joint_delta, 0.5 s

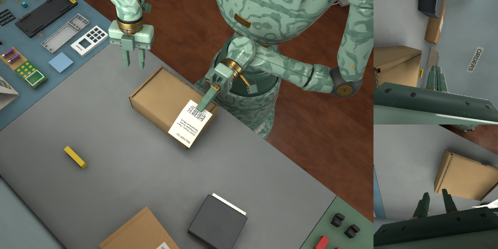R joints 73 43 -79 113 92 -95 67, 469 -151 161, 22 14 -97, -51 86 0, 32. L joints 19 24 -67 115 -30 -89 15, 448 83 143, 98 5 -18, 18 1 98, 0. Torso joints 357. Base. Camera 792 313 935, -32 -26 -91, -65 76 1

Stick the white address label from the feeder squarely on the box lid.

R500499500499500499501500 L477374430444448444492500 B500500500
